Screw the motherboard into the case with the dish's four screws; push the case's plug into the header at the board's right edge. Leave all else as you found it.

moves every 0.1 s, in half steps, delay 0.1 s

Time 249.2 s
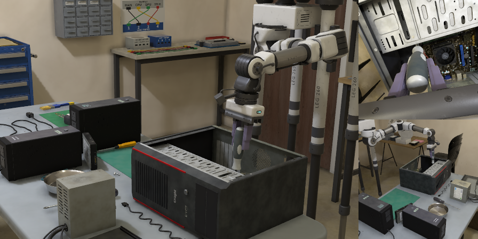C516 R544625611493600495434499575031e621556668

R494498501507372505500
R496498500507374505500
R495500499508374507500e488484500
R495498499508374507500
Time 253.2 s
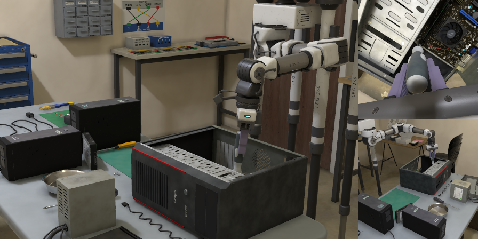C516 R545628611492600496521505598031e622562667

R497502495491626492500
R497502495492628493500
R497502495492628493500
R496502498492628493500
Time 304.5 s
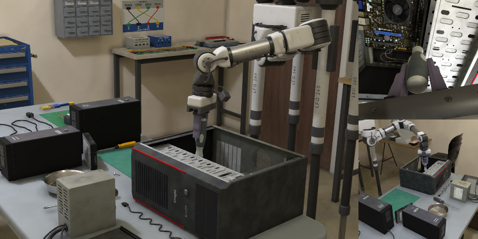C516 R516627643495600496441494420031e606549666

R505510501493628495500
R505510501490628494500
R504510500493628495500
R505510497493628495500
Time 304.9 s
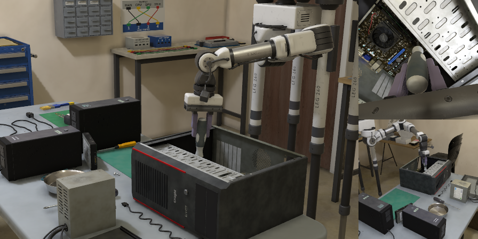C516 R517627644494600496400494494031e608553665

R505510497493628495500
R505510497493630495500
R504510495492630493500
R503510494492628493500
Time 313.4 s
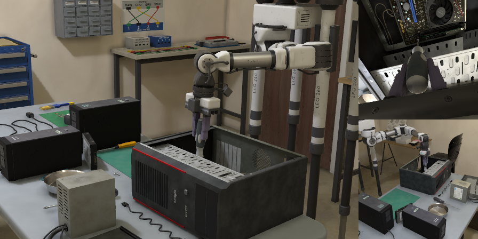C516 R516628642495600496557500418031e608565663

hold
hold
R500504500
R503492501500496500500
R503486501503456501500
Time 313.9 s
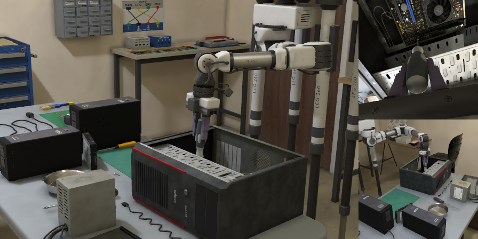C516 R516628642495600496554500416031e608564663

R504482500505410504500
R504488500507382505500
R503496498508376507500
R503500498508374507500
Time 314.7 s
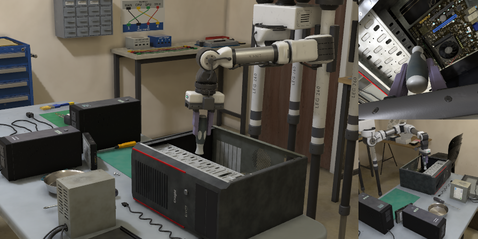C516 R518625642494600496589507545031e610559664

R502500503508374507500
R502500503507374505500
R500498504507374505500
R499498505508376507500
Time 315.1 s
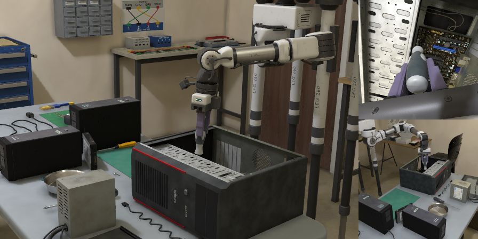C516 R518625642494600496524505597031e610556665

R499500505508374507500
R498500504507374505500
R496498505507374505500
R495498503507376505500
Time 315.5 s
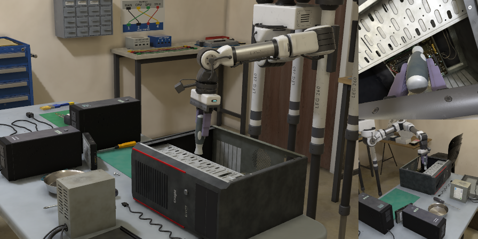C516 R518625643494600496442500581031e609551666

R497500502508374507500e493482504
R497498502508374507500
R496500500507374505500e495498499
R496498500507376505500e495508496
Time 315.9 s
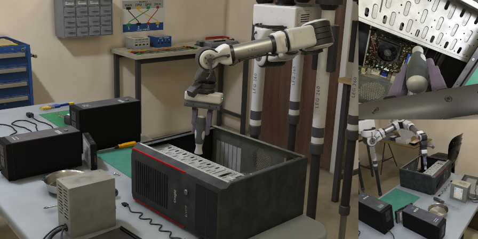C516 R517625644494600495401494508031e607548667

R493500500507374505500
R495498499507374505500
R495498499507374505500
R498498497508376507500e491482505
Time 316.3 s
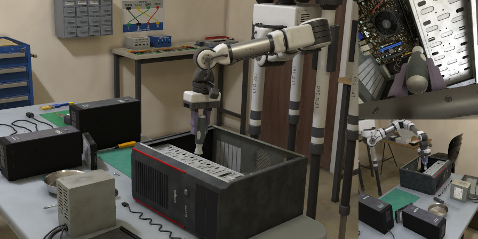C516 R516625644495600495429493430031e605546667

R498498497507382505500
R498498497505422504500
hold
R500500500500494500500
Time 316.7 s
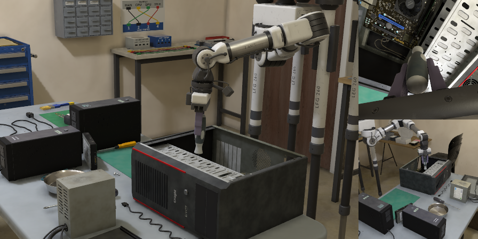C516 R515624643495600496486495401031e604543668

hold
hold
hold
R501474502e508500502
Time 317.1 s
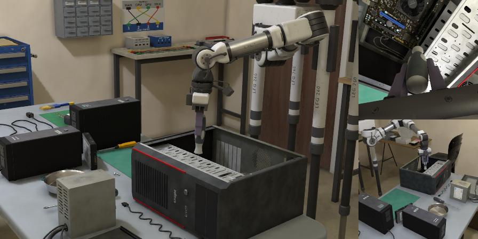C516 R515625643495600496488495401031e604543668

R504450502e514506501
R505430504e516496504
R506428503e511486507
R505426504e510492506
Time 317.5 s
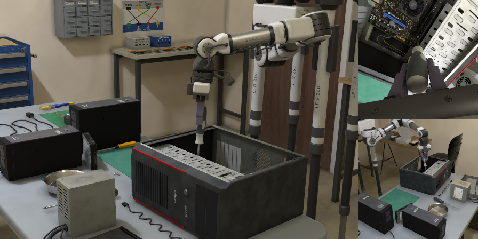C516 R516615643495600496488495401031e606543668

R505426504e509498504
R505428504
R504426502e503490505
R503426505e500498500
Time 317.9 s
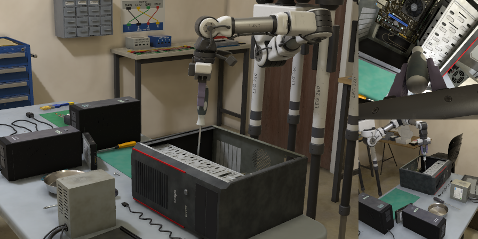C516 R517600644495600496488495401031e608541669

R505428504e498494501
R505428504
R502428508500504500500
R492440535495516503500
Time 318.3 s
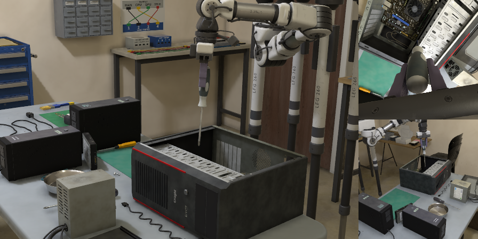C516 R518584645495600496488495401031e608537671

R482456561490528506500e506498503
R472478588484542509500e509522492
R466496601481550511500e506524490
R461508608478556510500e497510495
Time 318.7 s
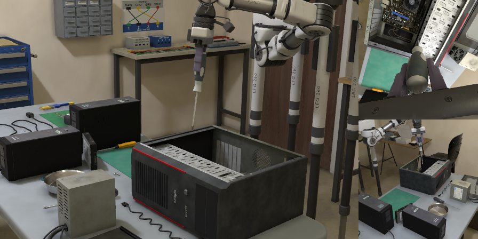C516 R513578660487598488464484408031e609539671

R460510611477556509500e489500497
R457512610476554507500e470514487
R454512608473552506500e450522481
R448514606472550504500e435510484
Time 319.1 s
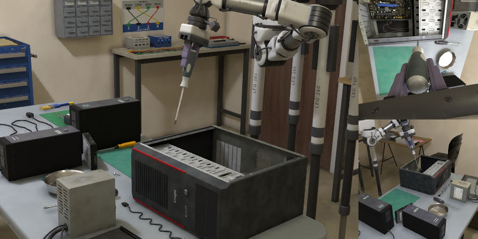C516 R505579679477595480437469428031e606539670

R444514604471550503500e419506487
R441516601471548503500e403506491
R437516599470546501500e392502497
R434518594470544501500e380508504
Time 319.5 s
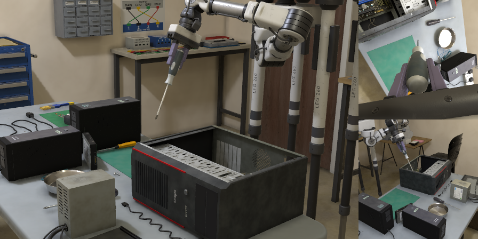C516 R492583702465589470417456465031e585541667

R433518592469542499500e380500516
R439524586469538499500e380510521
R447530579471534498500e388512526
R454538573473532497500e402506531
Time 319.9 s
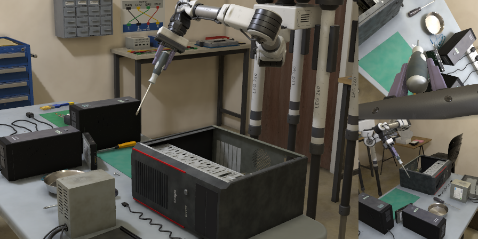C516 R480588720457582462412453498031e561543671

R462542566474530499500e418494538
R470544561476526498500
R476544555477522497500
R480544549480520498500e432526530
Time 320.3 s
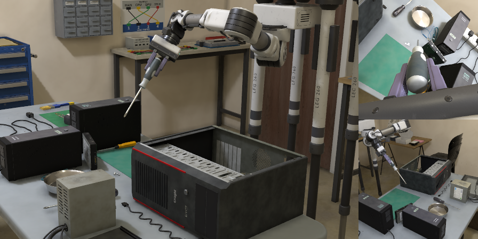C516 R474595731451576458413456520031e549542676

R484544544482518497500e434540526
R488544539485516497500e445532525
R490542536485516497500
R492540535485514497500
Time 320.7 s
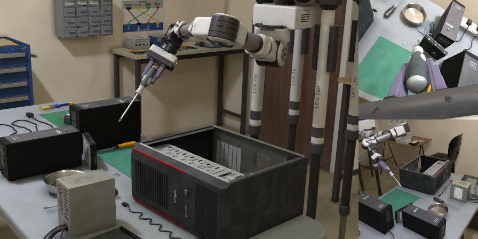C516 R471605741447571454416461538031e534547684

R494540534486512496500
R494538529487510498500
R497538527487510498500
R497538527487510498500
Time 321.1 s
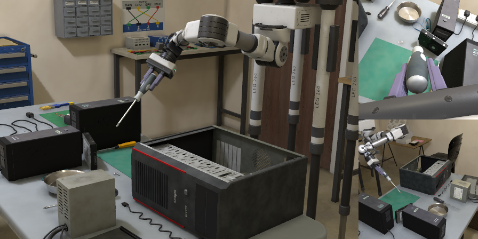C516 R470613747444568452418467548031e526549691

R497538527486510496500
R495538528488510495500
R497538527489510497500
R497538527487510498500
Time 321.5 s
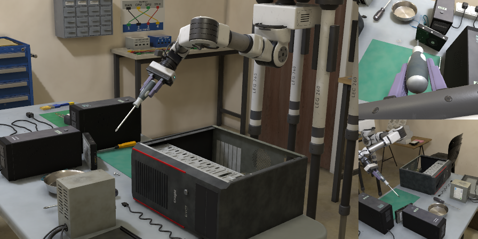C516 R469620752443565450421473555031e521551696

R497538527487510498500
R495538528486510496500e469502546
R494540526486510496500e470502548
R494538526486510496500e471508547
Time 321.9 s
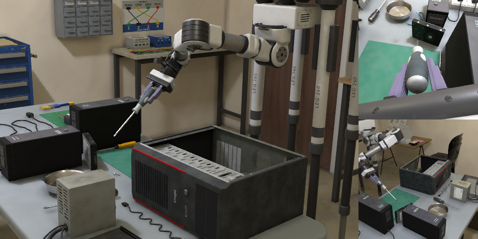C516 R468628757441562448425480563031e514553704

R497538527489508497500e473520541
R497538527489508497500
R497538527486508496500
R495540528486510496500
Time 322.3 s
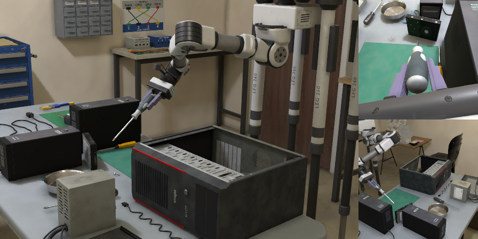C516 R468636762439558447428487569031e508556713

R494540526486510496500
R495540524487508498500
R497540523489506497500
R498542520491506496500
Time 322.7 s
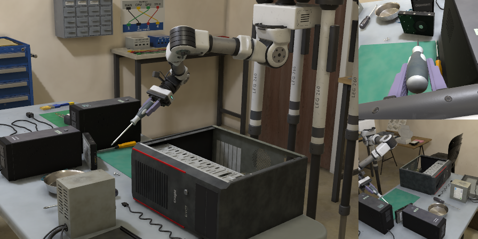C516 R467645768437554445433496574031e503564723

R497544515492506498500
R498544508
R499540505
R498524501
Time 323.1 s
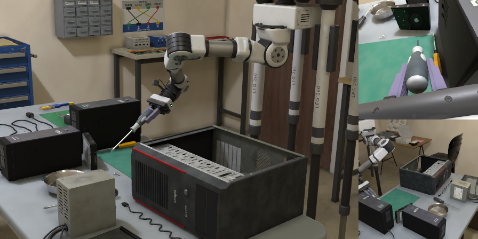C516 R466653770436553445435500576031e501568727

R500510500
hold
hold
R509522508500500500508
R518544515
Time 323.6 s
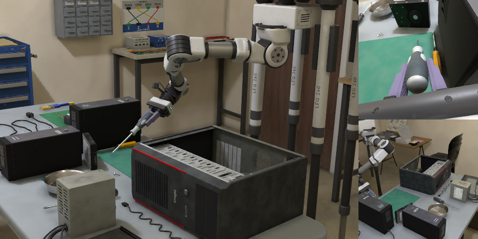C516 R467656770436553445435499576031e501572729

R523562519
R519568517e495550531
R515572514e496548530
R511568512e498544529
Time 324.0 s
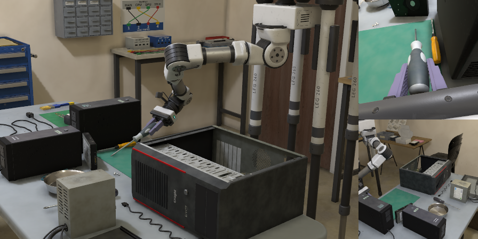C516 R470667774435553445435500576032e499579733

R508554509502500499508e500538521
R505540504
R501520502
hold
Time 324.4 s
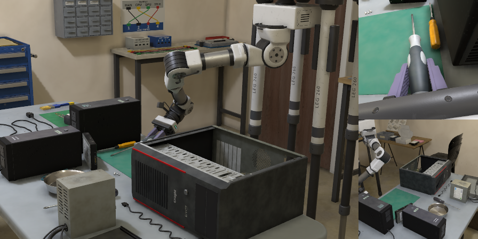C516 R472678775436553445435499576032e499587738

hold
hold
R502500499500498500519
hold
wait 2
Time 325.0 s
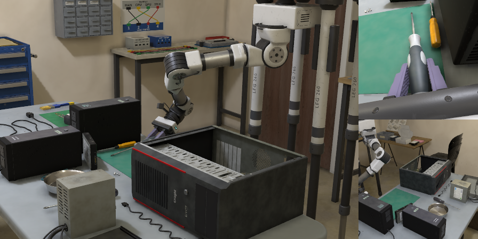C516 R472678775436553445434499575032e499588738

hold
hold
hold
hold
R507474508
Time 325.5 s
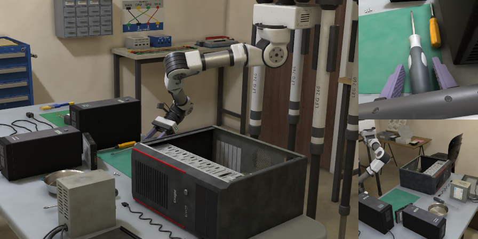C516 R472678775436553445434499575051e499588738

R514446513499502498500
R515418505500506496500
R507408489498508489500
R492404466498514485500
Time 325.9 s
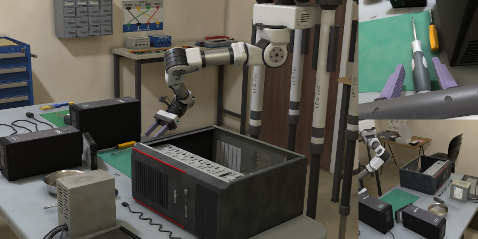C516 R474667776436555446436501577051e499578733

R481406447500518479500e529388414
R475408436499522478500e543380403
R474410434500524477500e560382403
R474412434499526478500e572408394
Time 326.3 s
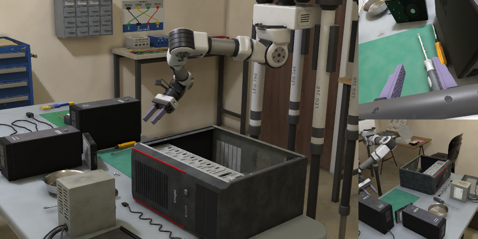C516 R471650767438562453445508583051e504561720

R475412433500526479500e586450377
R478414430501526478500e596490366
R481418423501528478500e606500372
R492428414501530478500e617508379
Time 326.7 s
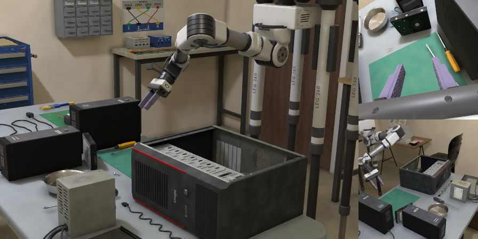C516 R465630752441573465465516592051e526549690

R503438408501532481500e626496397
R514452400502534483500e636492412
R525466395502534483500e640514419
R537482393503532485500e644528429
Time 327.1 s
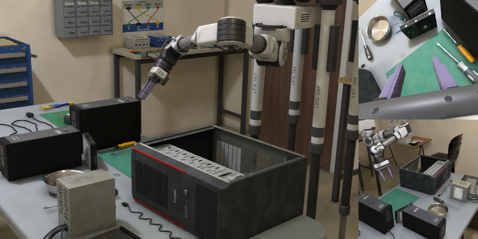C516 R466619734445581479488518598051e553549672

R545492393504532486500e644526445
R551498397502532487500e640512463
R558500400503530489500e637512477
R566502406503530489500
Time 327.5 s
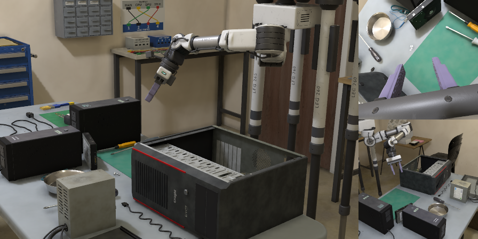C516 R475617713450586492511515598051e581553663

R574502409504530491500
R580500415505532493500
R585500419505532493500
R591502426503532494500
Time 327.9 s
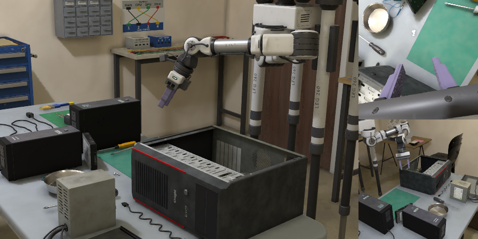C516 R490617695454589505532511594051e606559663

R596504431504532495500
R598510434505532497500
R596522438507532496500
R587544443507532496500
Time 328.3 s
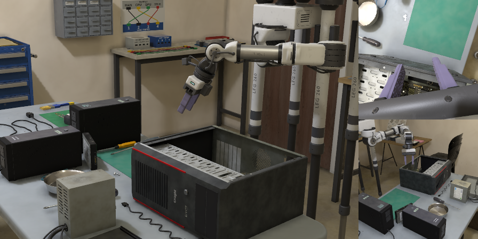C516 R509618681459589518552507585051e626568669

R577566449508534498500
R559588462507532500500
R541604474507528500500
R522610485504524500500
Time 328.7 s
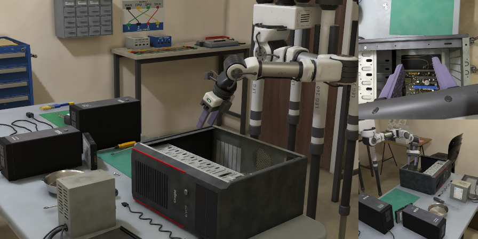C516 R523632672464588531569502572051e634582672

R509608492504520500500
R502588496503514501500
R502564499503508501500
R500532500
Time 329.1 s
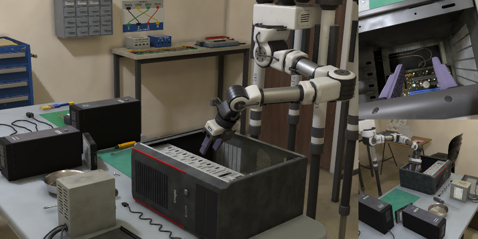C516 R525652671469587539578500563051e631592672

R500512500500502500500
hold
hold
hold
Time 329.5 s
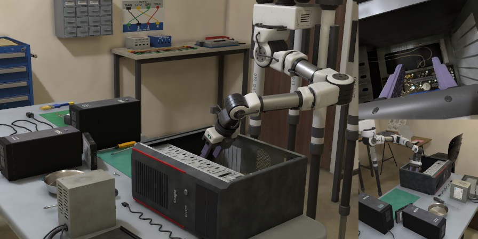C516 R525655671469587539579500562051e631593672

Re499472494
R498498501e491428484
Re484394479
R498500501e477386483
